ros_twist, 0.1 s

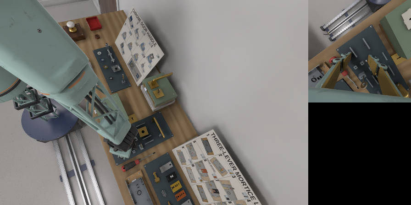R 486 -657 28, 0 0 -100, 68 74 0, 72. Base. Camera 471 -761 891, 30 29 -91, 87 -46 14

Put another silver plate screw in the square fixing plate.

twist: {linear: {x: 0.049, y: -0.001, z: 0.101}, angular: {x: -0.04, y: -0.03, z: -0.60}}
gripper: {position: 0.032}
cmd_vel: {linear: {x: 0.000, y: 0.000}, angular: {z: 0.00}}
